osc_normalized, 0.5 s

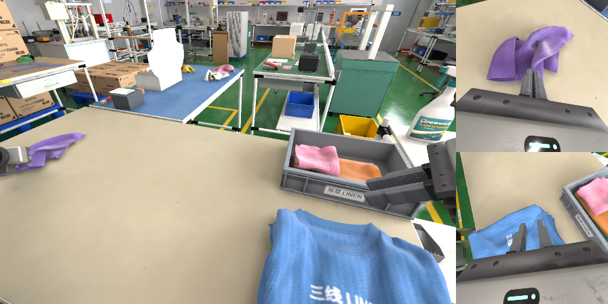R 424 -105 211, 18 70 -69, 97 -23 3, 22. L 410 835 42, 61 50 -61, 63 -77 0, 3. Base. Head 20 34. Camera 124 31 447, 77 28 -57, 34 -94 0

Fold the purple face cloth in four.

[0.000, 0.000, 0.000, 0.000, 0.000, 0.000, 0.59, -0.060, -0.218, 0.316, -0.056, 0.080, -0.012, 1.00, 0.000, 0.000, 0.000, 0.000, 0.000]
